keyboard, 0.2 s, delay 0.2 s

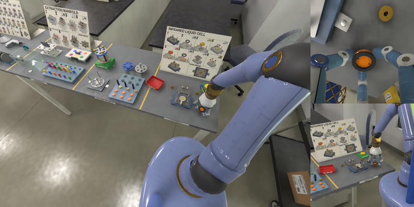R 290 679 380, -1 100 0, 95 1 -31, 36, tips 0 -24 147, 25 14 146, -22 14 147. Base. Camera 702, 0 85 53, 100 0 0

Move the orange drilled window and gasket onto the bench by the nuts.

> z4 thumb 0 -2 0 index 0 1 0 middle 0 1 0
